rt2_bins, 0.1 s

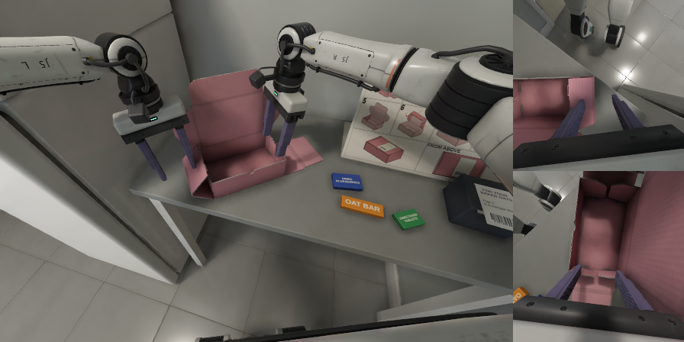R 591 -101 78, -2 12 -99, 96 29 1, 81. L 502 155 92, -11 -8 -99, -41 91 -3, 65. Base. Head -6 50. Camera 144 -7 493, 64 -6 -77, -10 -100 0

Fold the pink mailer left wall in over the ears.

0 128 128 128 128 128 128 93 130 119 127 114 126 129 117 128 128 128 128 128
